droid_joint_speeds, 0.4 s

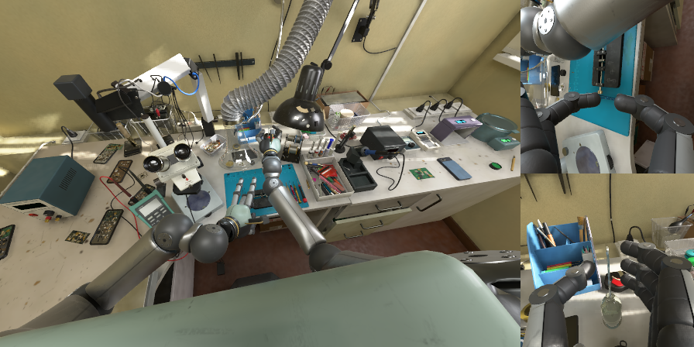R joints 14 -2 -20 84 29 -12 89, 754 -161 880, 99 -15 -8, -15 -99 1, 30, tips 0 -24 145, 23 24 146, 0 24 146, -23 23 146. L joints 18 28 -51 140 -58 -74 117, 378 -33 878, 57 -46 -68, -77 -1 -64, 14, tips 0 17 129, 23 -100 131, 0 -15 131, -23 -102 129. Torso joints 699. Camera 127 -12 1417, 59 -10 -80, -17 -99 0

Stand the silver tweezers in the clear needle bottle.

[-0.12, 0.00, -0.03, 0.16, 0.04, -0.03, -0.06, 0.74, 0.000, 0.000, 0.000, 0.000, -0.003, 0.000, 0.000, 0.000, 0.000, 0.000, 0.000, 0.000, 0.00, 0.00, 0.00, 0.00, 0.00, 0.00, 0.00, 0.89, 0.000, 0.000, 0.000, 0.000, 0.000, 0.000, 0.000, 0.000, 0.000, 0.000, 0.000, 0.000, 0.000]
